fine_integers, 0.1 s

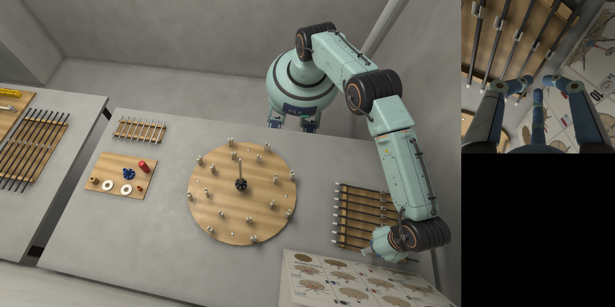R 605 253 65, 0 0 -100, 100 -5 0, 19, tips 0 -18 147, 15 9 147, -15 9 147. Base. Camera 795 -116 929, -46 -14 -88, -19 98 -5
60474,25292,6453,22693,21673,-4,1891,0,-1778,14693,1491,868,14675,-1499,870,14666,0,0,0

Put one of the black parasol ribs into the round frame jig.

60567,25297,5166,22670,21643,102,1902,0,-1818,14670,1482,872,14700,-1525,895,14680,-1,-10,0
